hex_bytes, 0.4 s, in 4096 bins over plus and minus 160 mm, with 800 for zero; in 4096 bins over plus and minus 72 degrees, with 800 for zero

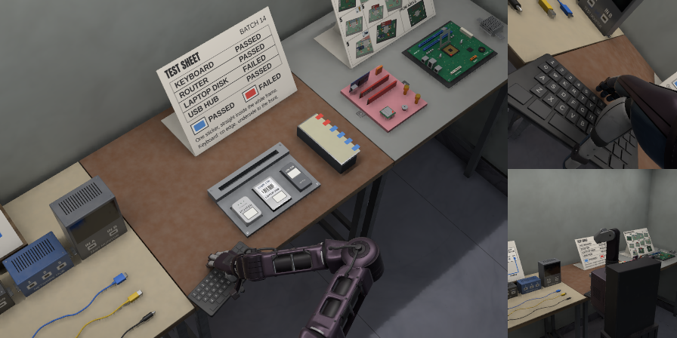R -108 1618 767, -2 100 1, -77 -2 63, 81, tips 13 -19 100, 17 98 99, 3 96 101, -11 96 99, -23 93 82. Base. Camera 2430, -2 82 57, 100 2 0

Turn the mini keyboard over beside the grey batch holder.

80080076480080080000080182780E8008008008067F780D800800800800800800800800800
